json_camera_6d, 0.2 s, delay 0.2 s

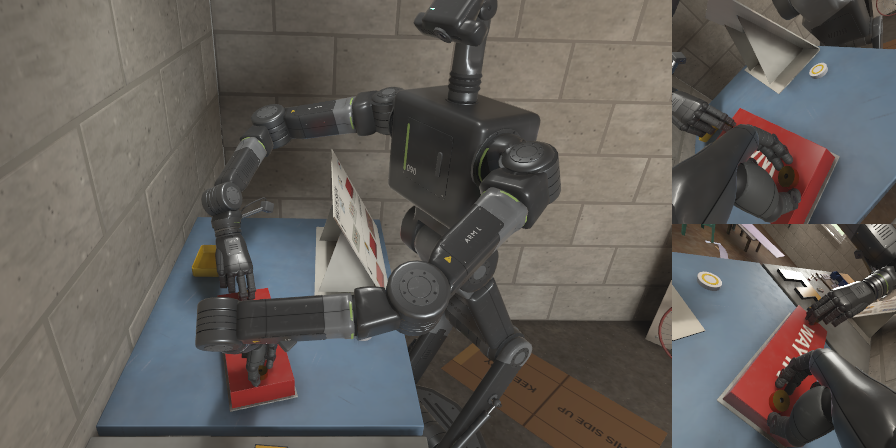R -215 159 1118, -3 87 49, 37 46 -81, 30, tips 15 24 124, 24 70 125, 6 69 125, -10 40 66, -21 39 59. L -143 277 908, -2 88 48, -23 46 -86, 31, tips 15 -24 125, 24 -70 126, 6 -70 125, -10 -40 66, -21 -39 60. Base. Camera 750, 3 -87 -49
{"right": {"position": [-0.215, 0.159, 1.118], "rotation": [0.928, -0.157, 0.339, 0.372, 0.460, -0.806], "gripper": 0.030, "thumb": [0.015, 0.024, 0.124], "index": [0.024, 0.070, 0.125], "middle": [0.006, 0.069, 0.125], "ring": [-0.010, 0.040, 0.066], "little": [-0.021, 0.039, 0.059]}, "left": {"position": [-0.143, 0.277, 0.908], "rotation": [0.972, 0.132, -0.192, -0.232, 0.463, -0.856], "gripper": 0.031, "thumb": [0.015, -0.024, 0.125], "index": [0.024, -0.070, 0.126], "middle": [0.006, -0.070, 0.125], "ring": [-0.010, -0.040, 0.066], "little": [-0.021, -0.039, 0.060]}, "base": [0.000, 0.000, 0.000]}

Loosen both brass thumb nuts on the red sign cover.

{"right": {"position": [-0.215, 0.159, 1.118], "rotation": [0.905, -0.185, 0.383, 0.424, 0.449, -0.786], "gripper": 0.018, "thumb": [0.015, 0.031, 0.124], "index": [0.023, 0.062, 0.125], "middle": [0.007, 0.064, 0.125], "ring": [-0.010, 0.040, 0.066], "little": [-0.022, 0.039, 0.059]}, "left": {"position": [-0.143, 0.277, 0.909], "rotation": [0.984, 0.107, -0.142, -0.176, 0.474, -0.863], "gripper": 0.017, "thumb": [0.015, -0.030, 0.125], "index": [0.024, -0.063, 0.126], "middle": [0.006, -0.064, 0.125], "ring": [-0.010, -0.040, 0.066], "little": [-0.021, -0.039, 0.060]}, "base": [0.000, 0.000, 0.000]}
